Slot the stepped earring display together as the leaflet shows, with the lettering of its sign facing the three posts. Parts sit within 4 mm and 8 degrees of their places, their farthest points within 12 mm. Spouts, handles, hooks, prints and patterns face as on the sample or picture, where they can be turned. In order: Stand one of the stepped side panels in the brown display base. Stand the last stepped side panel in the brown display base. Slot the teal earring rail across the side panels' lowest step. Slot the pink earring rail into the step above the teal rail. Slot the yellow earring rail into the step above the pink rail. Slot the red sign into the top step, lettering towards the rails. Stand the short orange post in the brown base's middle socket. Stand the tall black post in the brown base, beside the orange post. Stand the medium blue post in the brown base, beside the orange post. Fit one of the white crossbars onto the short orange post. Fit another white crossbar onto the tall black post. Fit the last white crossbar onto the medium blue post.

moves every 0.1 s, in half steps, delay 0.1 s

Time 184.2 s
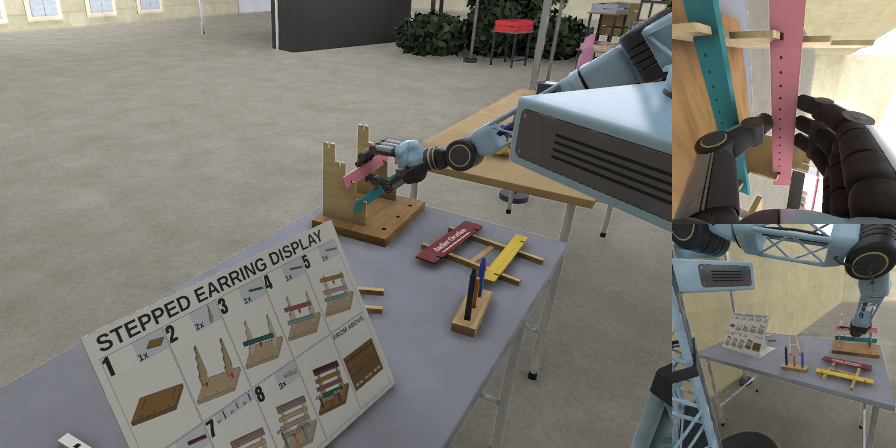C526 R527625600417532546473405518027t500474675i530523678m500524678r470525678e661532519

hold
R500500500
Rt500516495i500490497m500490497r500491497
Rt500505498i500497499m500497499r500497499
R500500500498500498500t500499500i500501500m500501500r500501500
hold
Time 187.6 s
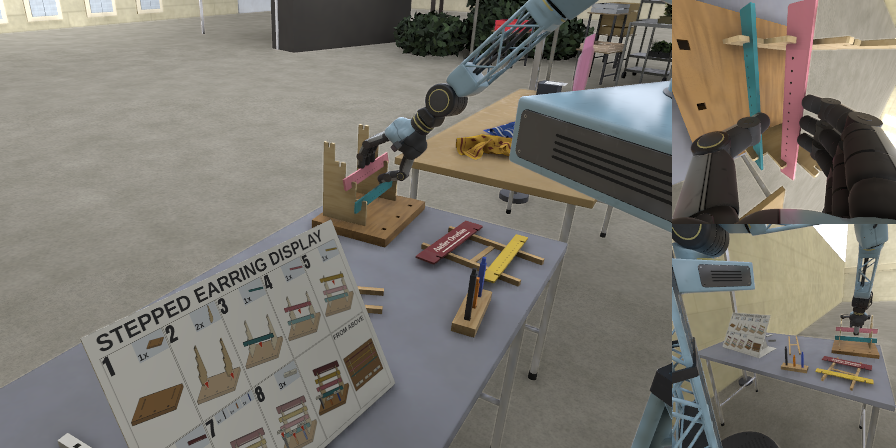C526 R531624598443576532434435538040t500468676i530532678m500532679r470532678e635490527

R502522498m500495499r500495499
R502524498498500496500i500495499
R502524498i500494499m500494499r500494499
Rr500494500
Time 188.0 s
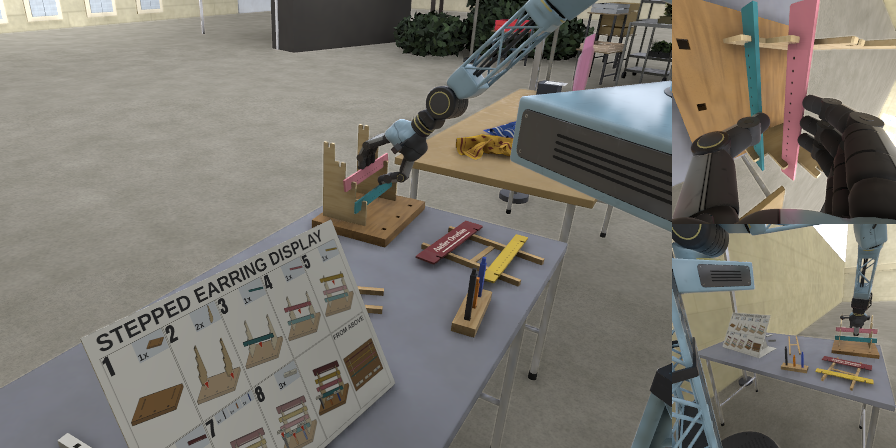C526 R532626598444576533434435537039t500468676i530531678m500531678r470531678e634491527

Ri500496500m500496500r500495500
hold
Rm500496500
Ri500496500m500496500
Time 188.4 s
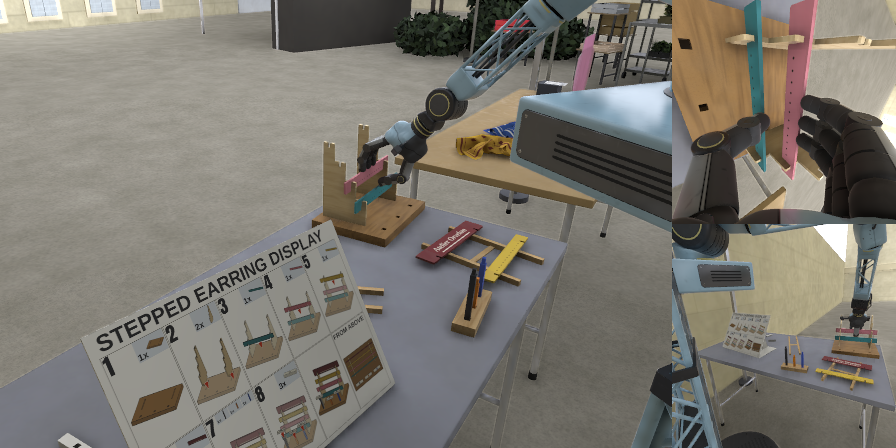C526 R532626598444576533434435537038t500468676i530530678m500530678r470530678e634490527

R500508498
R504492496m500496500
R512474492498500498500t500498500i500498500m500498500r500497499
R534470476496500494500t500497500i500501500m500500499r500500499
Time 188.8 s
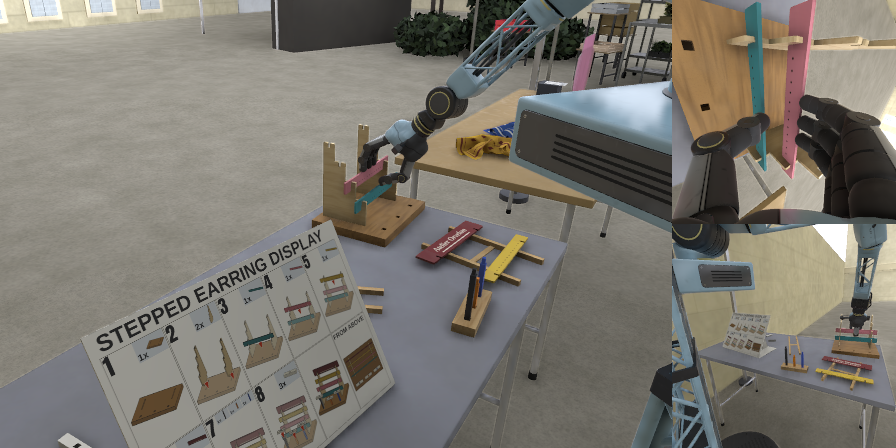C526 R533624597444576532434436538036t500468676i530527678m500527678r470527678e635487526

R556480458494500488500i500504500m500504500r500504500
R574502441490500484500i500504500m500504500r500505501
R584518433486500480500i500503500
R592526429484500476500m500502500
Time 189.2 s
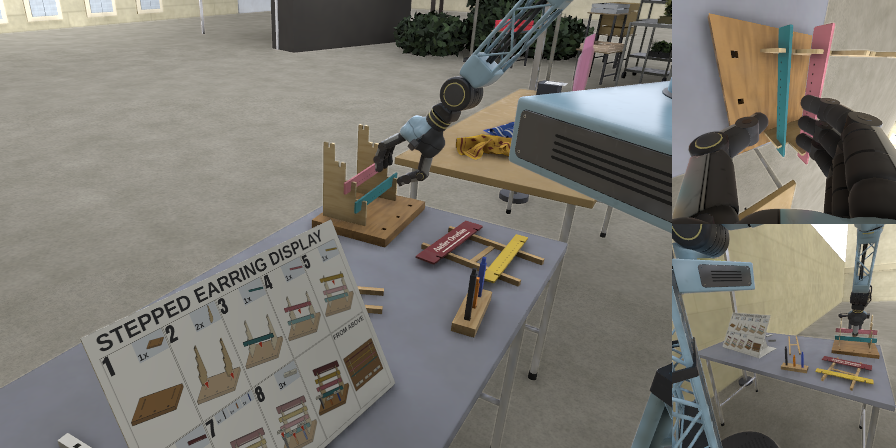C526 R548623585453584527427446542042t500466676i530531678m500531678r470531678e636474523

R589526427486502476500
R587528427486502476500r500501500
R587528427484500476500
R591528427484500476500
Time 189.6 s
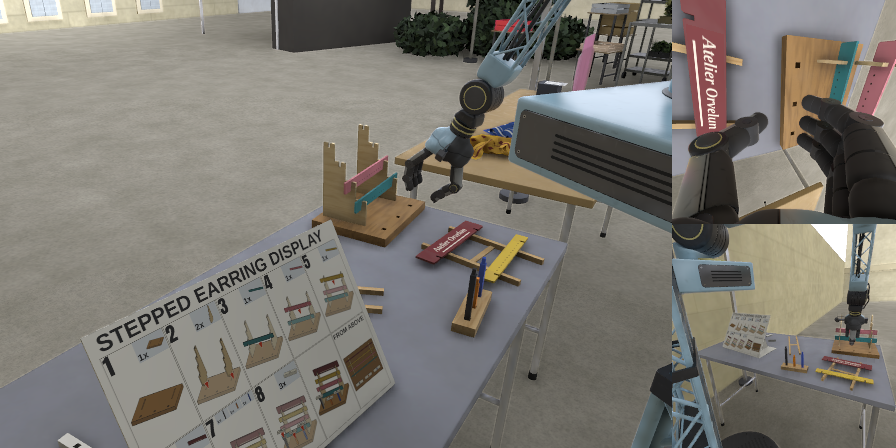C526 R567629570468593518420463547043t500466676i530531678m500532678r470532678e632464521

R592528429486500474500e464472492
R587528427486500474500e458478494
R585528427484502474500e464486496
R589530427484502476500e466496500
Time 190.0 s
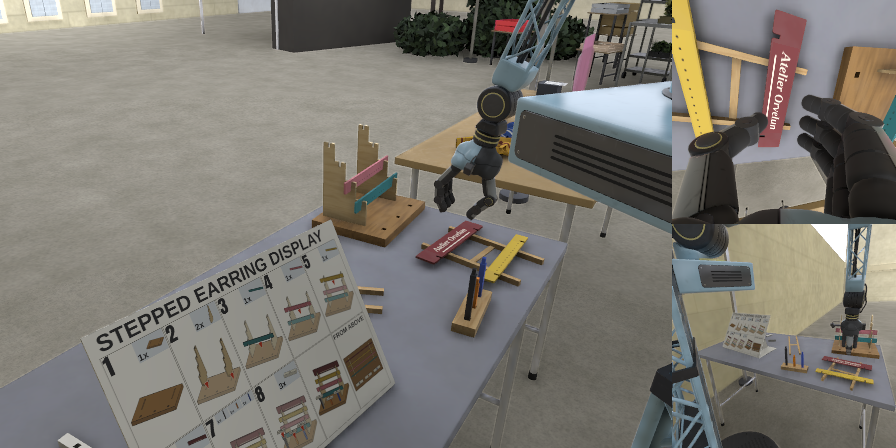C526 R587635554485598509416482551043t500466676i530531678m500532678r470532678e626459520

R590530429486500476500e464498500
R582526431486500476500e464504502
R574524439488502478500
R556522456490502484500
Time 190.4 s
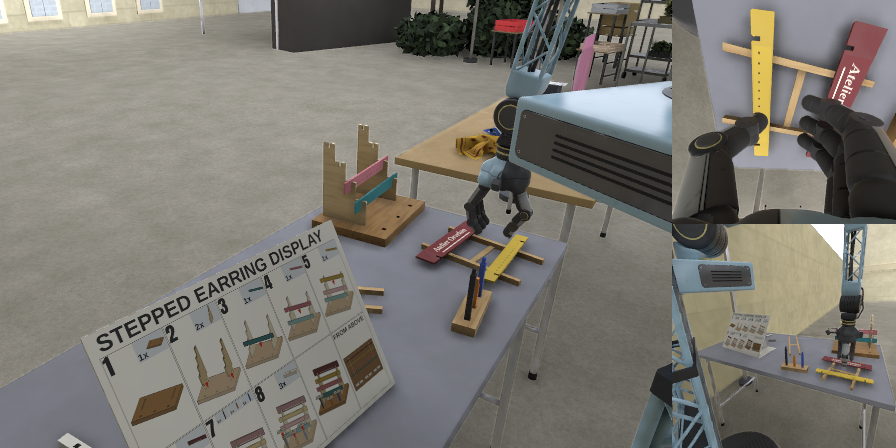C526 R605641540500600500415500553043t500466676i530531678m500532678r470532678e619459520

R538520470494500488500
R518512484
R504504494
R500500498
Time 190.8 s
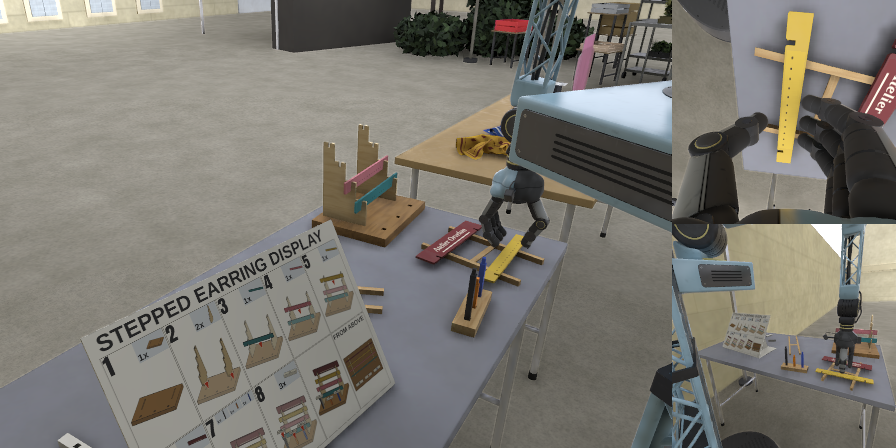C526 R610644536505600497415506553043t500466676i530531678m500532678r470532678e615461520

R502500500498500500500
R500500500
hold
hold
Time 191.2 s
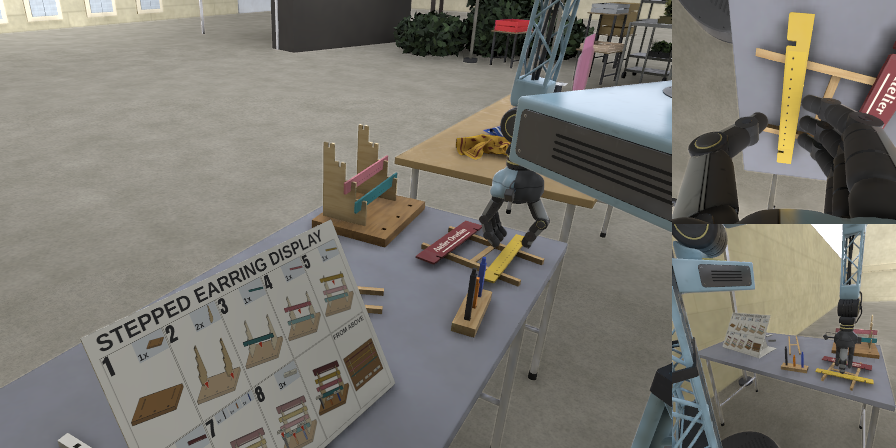C526 R611644536505600496415507553043t500466676i530531678m500532678r470532678e616461521

R496518502500502500500
R492534506500506500500
R492544506
R494544504500504500500t500502500i500498500m500499500r500498500
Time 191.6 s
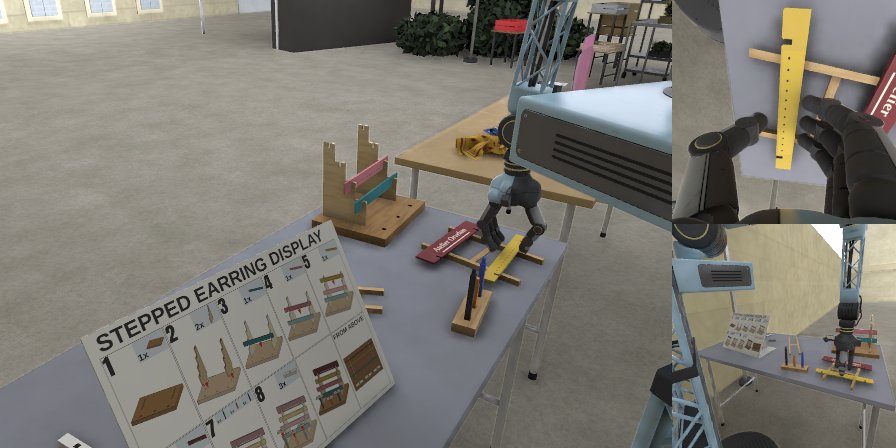C526 R609650537505600496417507555043t500466676i530531678m500532678r470532678e615467523

R498538500t500505500i500495500m500496500r500495500
R500528500
R500516500t500505500i500495500m500496500r500495500
Rt500505500i500495500m500496500r500495500
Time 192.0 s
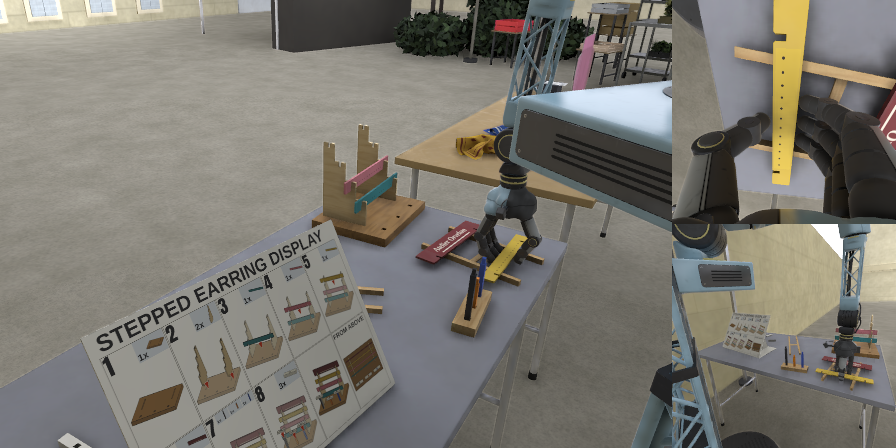C526 R609656537505600496417507556035t500470676i530527678m500528678r470527678e613473524

Rt500505500i500495500m500496500r500495500
Rt500501500i500495500m500496500r500495500
Ri500501500m500496501r500500499
Rm500499500
Rt500511497i500496499m500497499r500495499
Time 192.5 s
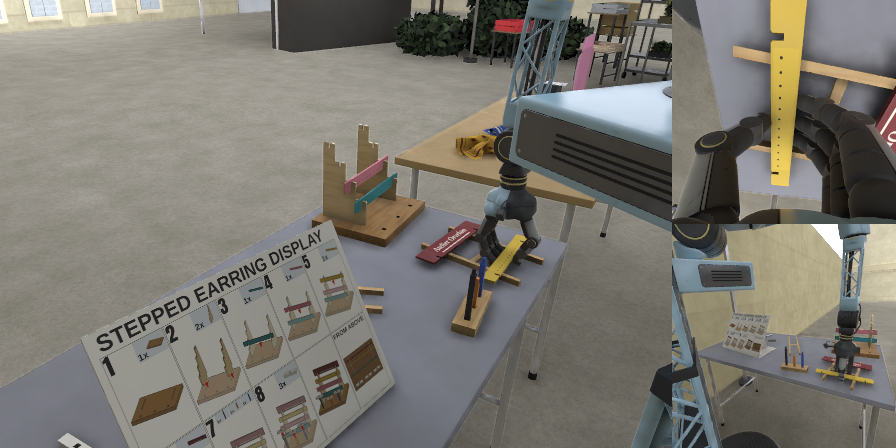C526 R609656537505600496417507556031t500471677i530525678m500524678r470525678e613473524

Rt500520493i500490497m500493497r500490497
R500496500t500525490i500486496m500489496r500486496
R498476502m500488496
R492456506498500502500t500522491i500486496r500486496
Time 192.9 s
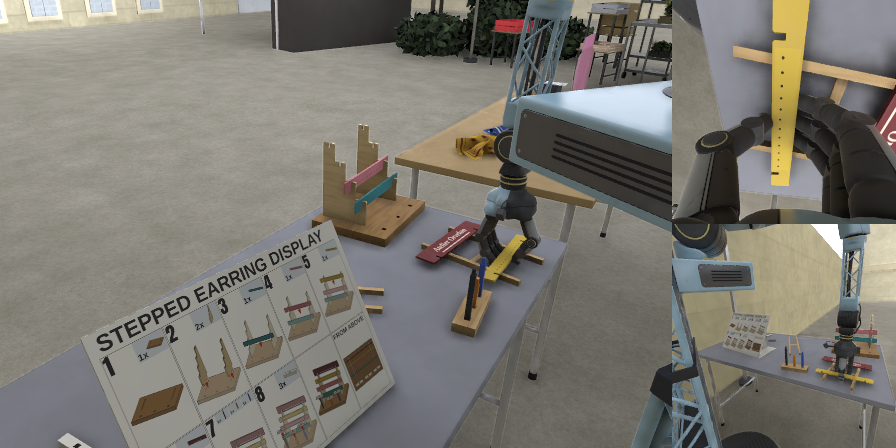C526 R609655537505600496417507556027t500474675i530524678m500524678r470524678e613471524

R478454516496500512500
R466462526496500522500e612484493
R462466534496502526500e614498491
R446464542496502530500e618508489
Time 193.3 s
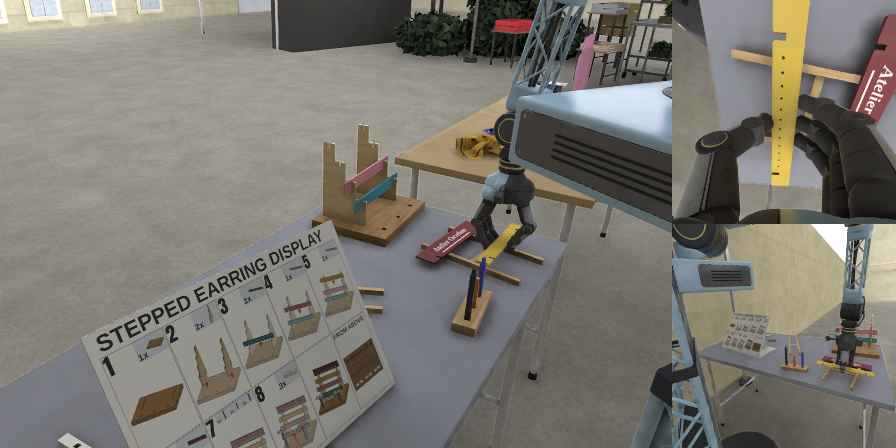C526 R604646541495600494417499556027t500474675i530524678m500524678r470524678e632467522

R430456554498502538500e622522487
R420450567502504542500e618530485
R414448571508504542500e610538483
R410448571514506540500e592544485
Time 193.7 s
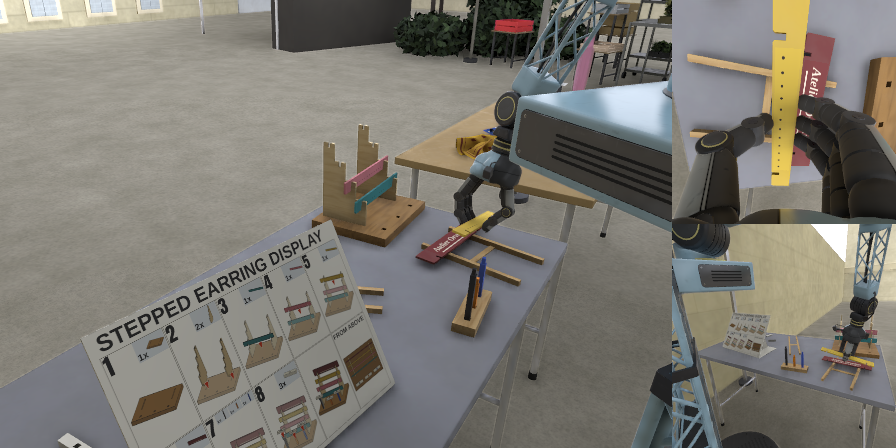C526 R588636553470595495421479557027t500474675i530524678m500524678r470524678e654471519

R408450569520506538500e578548487
R408450571524506534500e566552490
R408450569528506534500e554554492
R408450569530506534500e546560494
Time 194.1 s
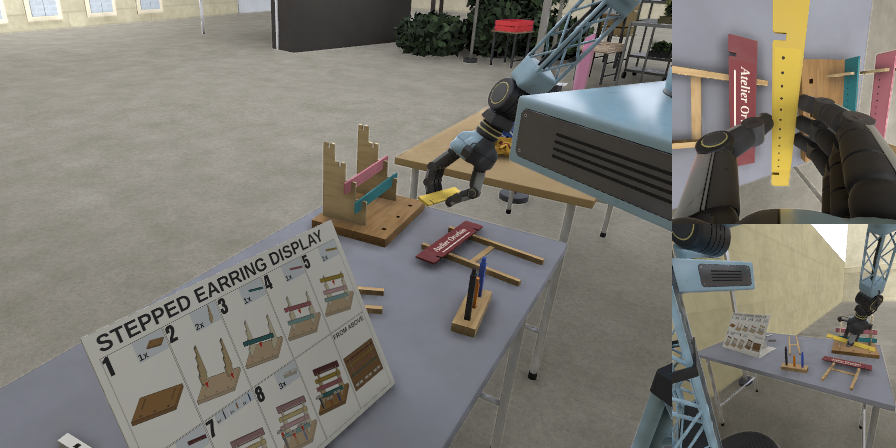C526 R568625568448585509431452554027t500474675i530524678m500524678r470524678e665480517

R410450569530506532500e542572496
R408452569530506530500
R408452569532506530500
R408452569534504530500
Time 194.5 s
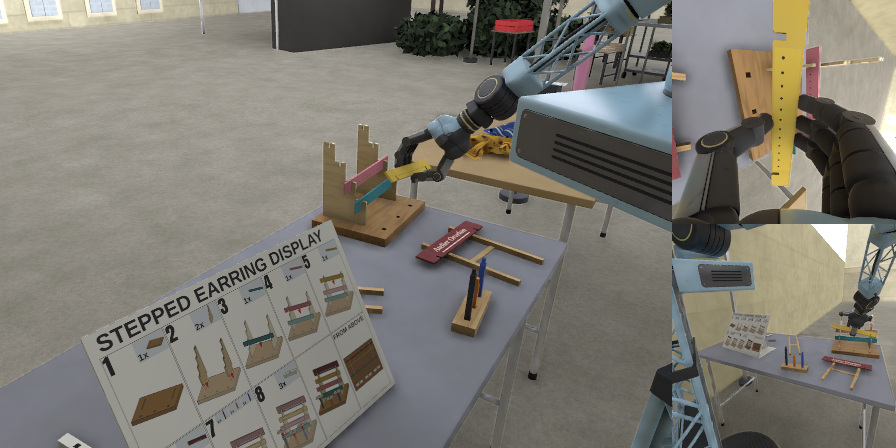C526 R548614583432568528446428543027t500474675i530524678m500524678r470524678e670495518

R410454567534504530500
R416458565532504528500
R424462557528502526500
R438472546524502522500e492622488
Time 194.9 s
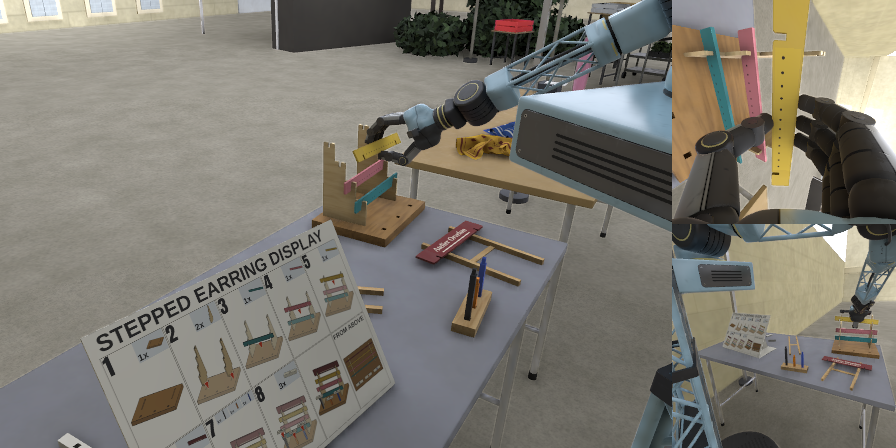C526 R529604598422546542462411526027t500474675i530524678m500524678r470524678e670519517

R460490532516502514500t500521492r500485495
R474506518508502508500
R484516508
R490520504502500502500
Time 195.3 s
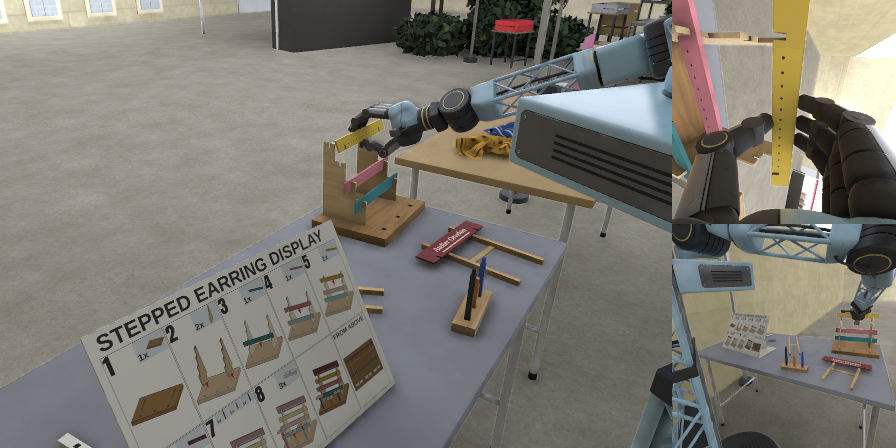C526 R521602604418535546470406517027t500474675i530524678m500524678r470524678e667532516

R492520504
R492518502
hold
R498502500
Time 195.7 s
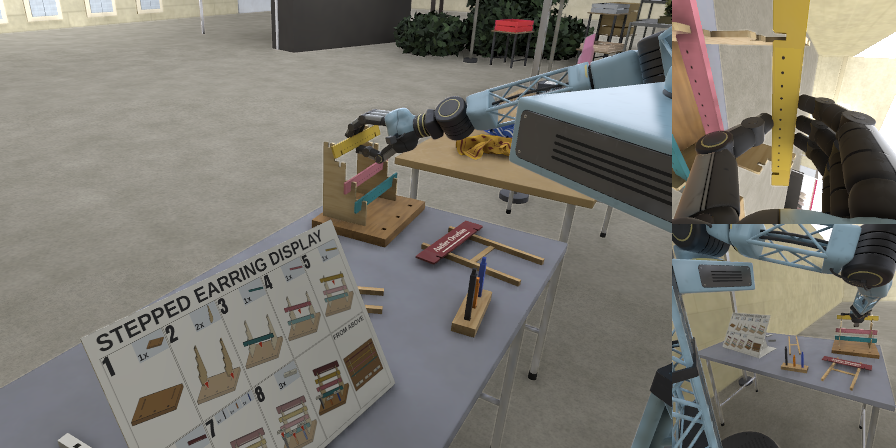C526 R519606605418534546470406517027t500474675i530524678m500524678r470524678e666538515

hold
hold
R500500500
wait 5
Re496492504
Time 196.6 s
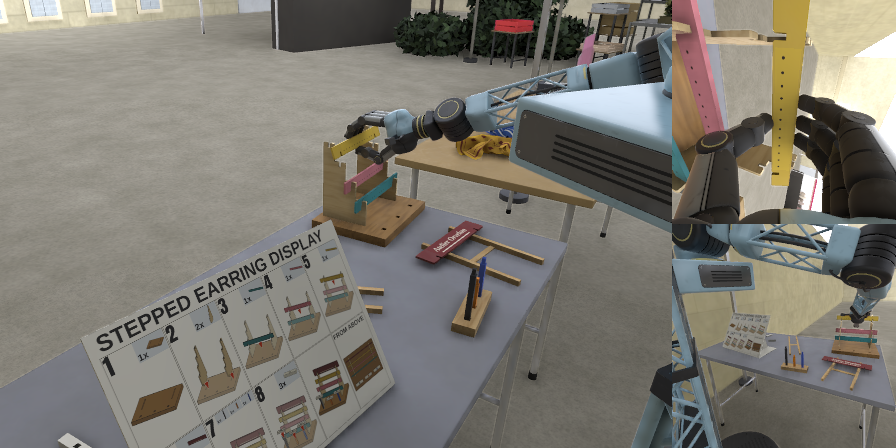C526 R519606605418534546470406517027t500474675i530524678m500524678r470524678e666538515

hold
Re496484506
Re494480508
Rt500520493i500486495e494478508
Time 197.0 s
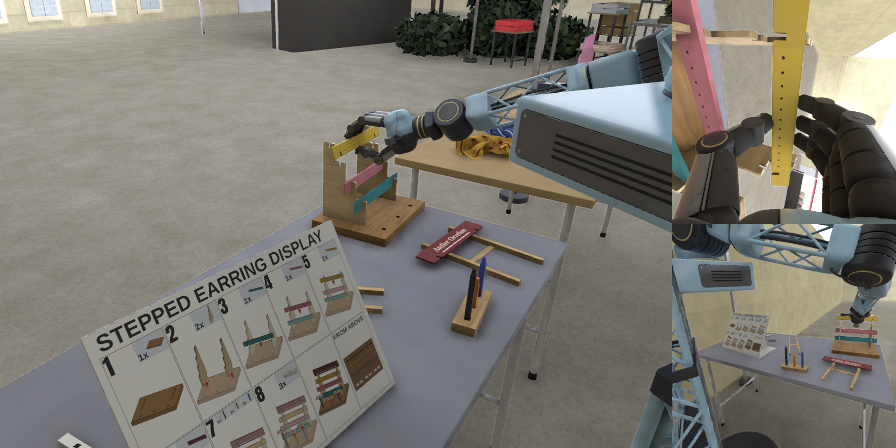C526 R519606605418534546470406517027t500474675i530524678m500524678r470524678e665535517

Re492478508
Re490474510
Re488466512
R500502500e484460514
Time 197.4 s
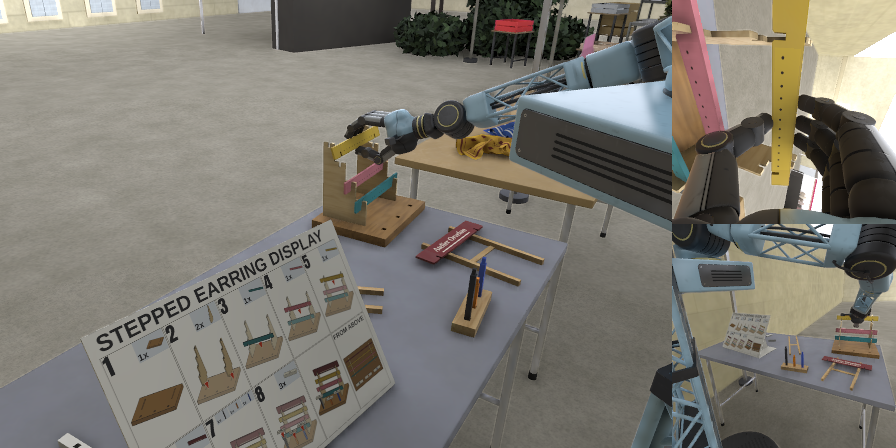C526 R519606605418534546470406517027t500474676i530524678m500524678r470524678e663530519

Re478456516
Re476452516
R502502500502500502500e480472512
R502510498504500506500e500514498
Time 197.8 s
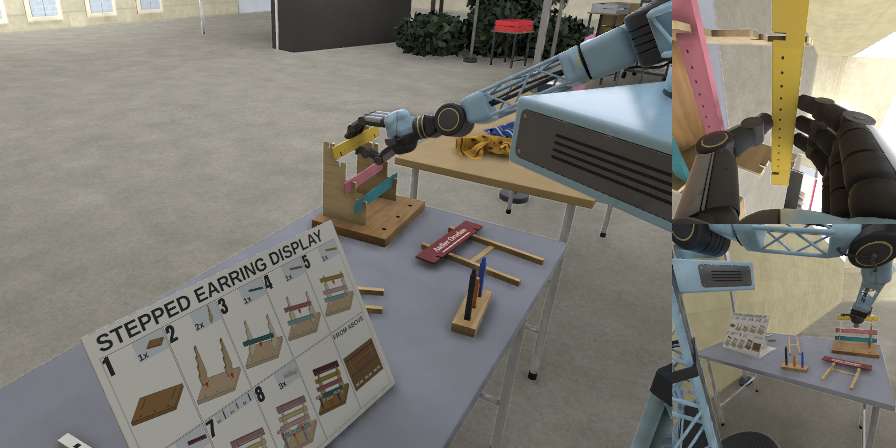C526 R519606605418534546471406516027t500474676i530524678m500524678r470524678e659521521

R504516498504500508500e510542490
R504520498504500506500
R502520500504500504500
R498518500
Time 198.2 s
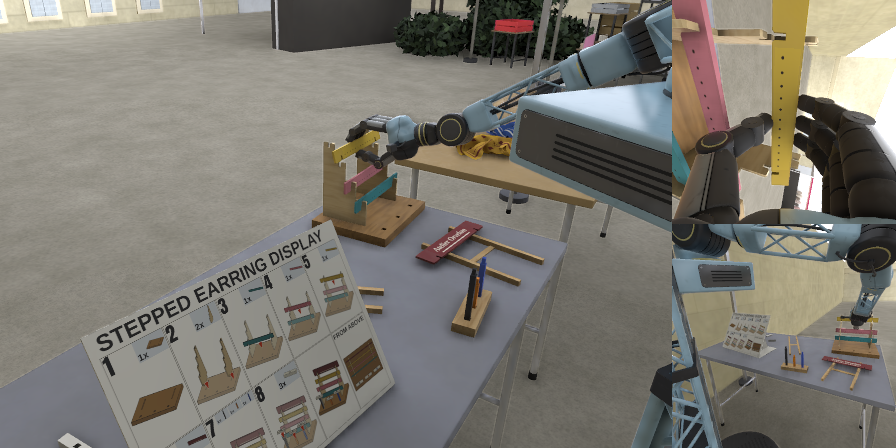C526 R520610604416528547475404513027t500474676i530524678m500524678r470524678e660528520

R500516500
R500516500
R500512498
R500506500
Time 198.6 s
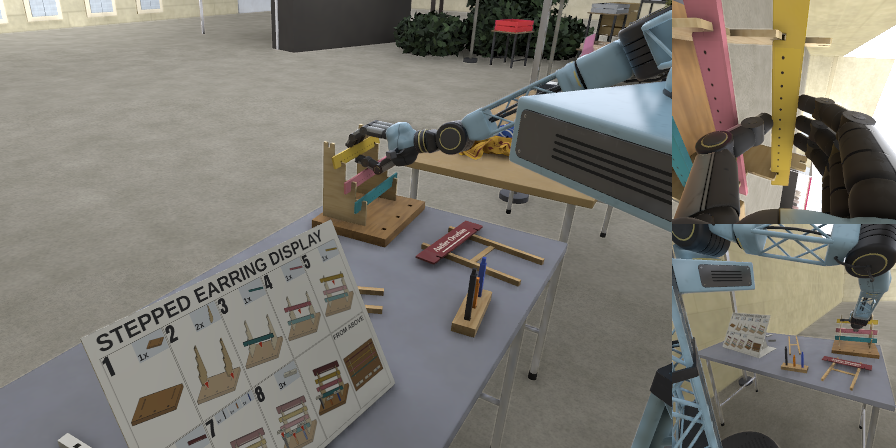C526 R520613604416528547476404513027t500474676i530524678m500524678r470524678e659530520

hold
hold
hold
R500500500
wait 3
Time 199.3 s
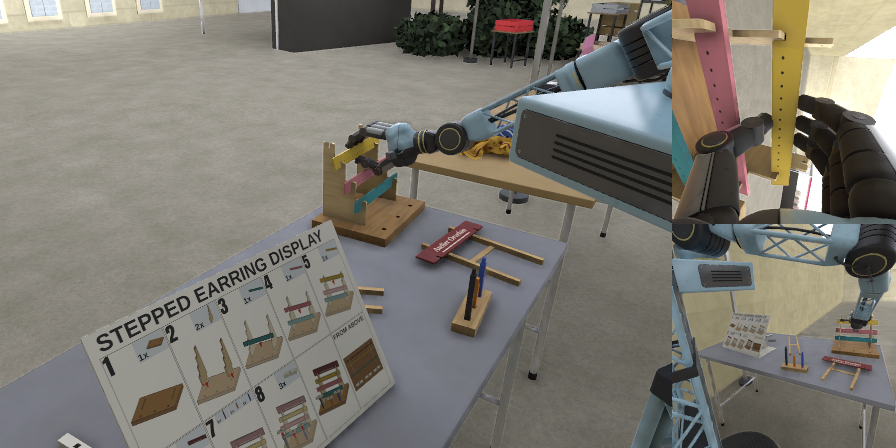C526 R520613604416528547475404513027t500474676i530524678m500524678r470524678e659530520

R500500500500500500500t500520493m500488496r500485494
hold
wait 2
R500502500t500515495i500491497m500492497r500489496
R500504500498500500500t500504499i500497499m500498499r500497499
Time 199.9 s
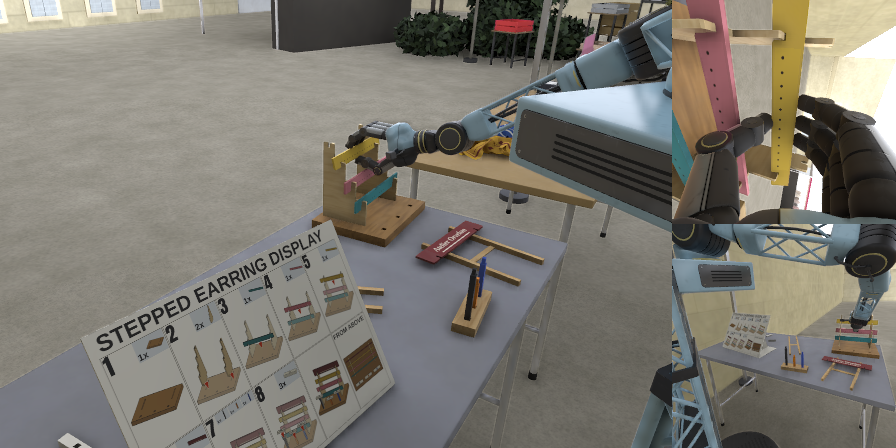C526 R520613604416528547475404513027t500474676i530524678m500524678r470523678e659530520

R500504500498500498500t500499500i500501500m500501500r500501500
hold
R498504500498500494500t500499500
R498504502496500492500t500498500i500501500m500501500r500501500
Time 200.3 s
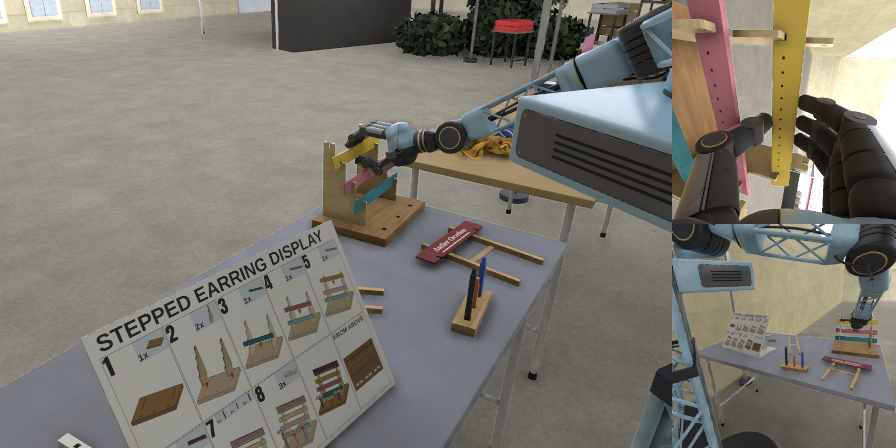C526 R520613604417530547474405514030t500473676i530526678m500526678r470526678e658528520

R496502502494500490500t500495500i500503500m500503500r500503500
R496502500492500488500t500495500m500503500
R496500500494500490500t500494500r500502500
R496500500496500492500r500501500
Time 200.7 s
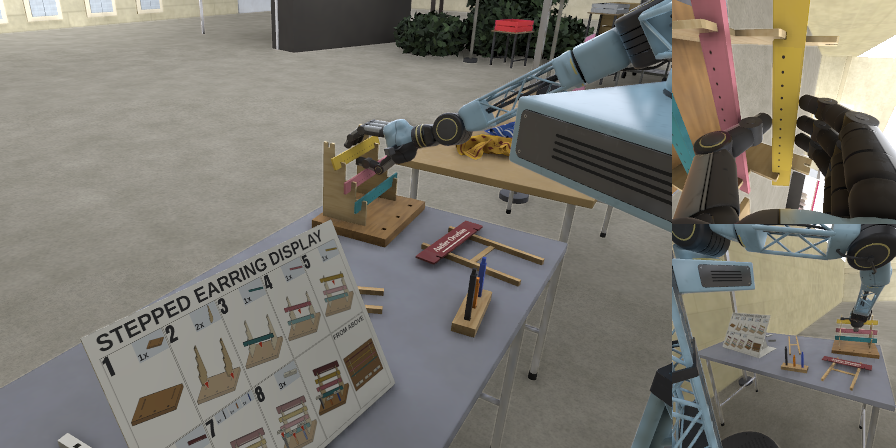C526 R519614605420539545466408519034t500471675i530528678m500528678r470528678e656522522

R502496498494500488500t500495500
R508492494490500482500
R510486494486500476500t500498501
R512484494482500470500t500501501e446394512
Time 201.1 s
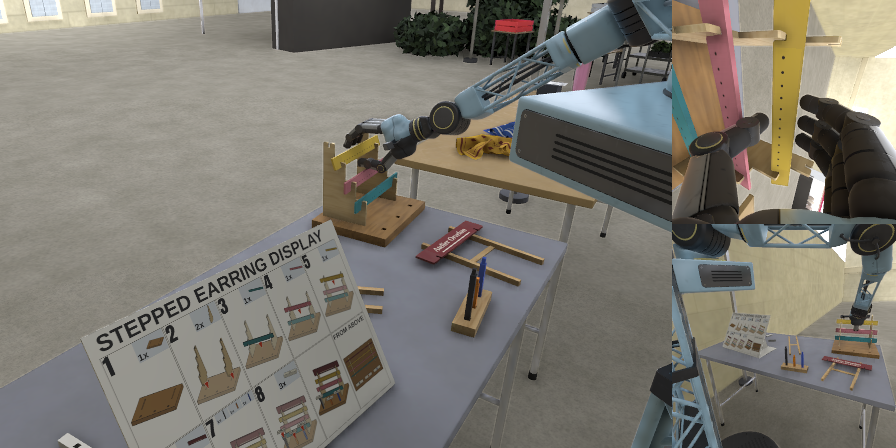C526 R520613604424549543457413524039t500466675i530529678m500529678r470529678e649506525

R510484496480500466500t500502500
R506484496482500466500
R502486500484500470500
R500490498488500478500
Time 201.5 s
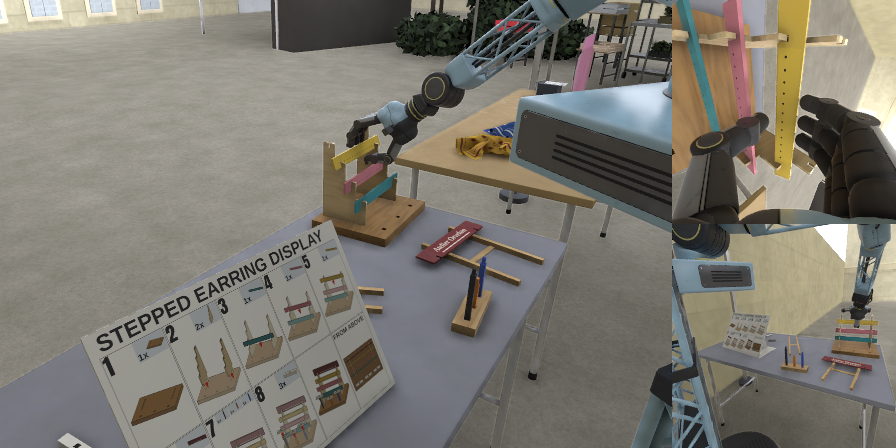C526 R523610603438570535439429534038t500468676i530529678m500529678r470529678e635486526

R502494500494500488500
R500496502498500494500
hold
hold
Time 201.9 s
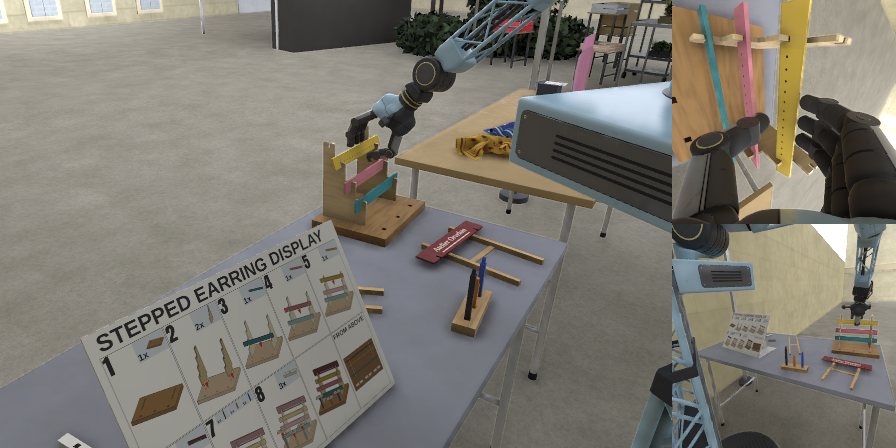C526 R523609603444576532434435538038t500468676i530529678m500529678r470529678e631483526

R502500500
hold
hold
R496506500
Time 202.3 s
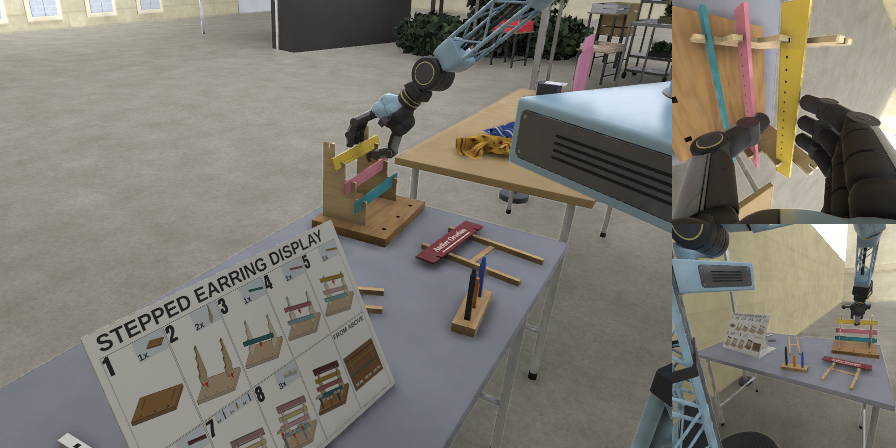C526 R523609603444576532433436538038t500468676i530529678m500529678r470529678e631482526

R494512500
R500512500
R506508496
R510508494
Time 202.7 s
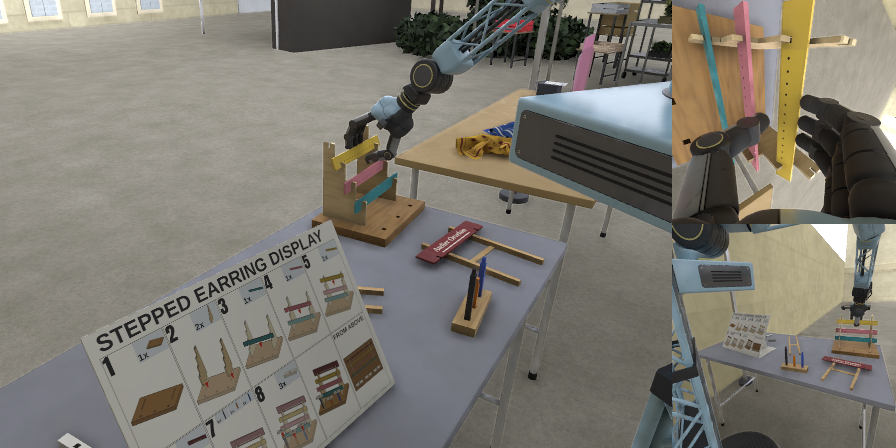C526 R522611603444576532434435537039t500468676i530530678m500530678r470529678e631484526

R510508494
R508510496
R506514496
R504518496498500498500i500496499m500496499
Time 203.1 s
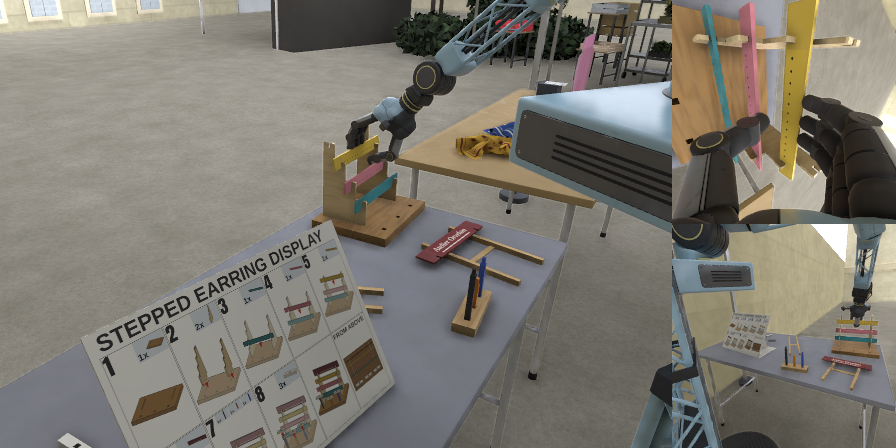C526 R524612602443576532434435537041t500468676i530532679m500532679r470532679e632484526

R504520498r500496499
R502524498i500493499m500494499r500494499
R502526496496500496500m500493499
R500520498i500493499m500493499r500494499
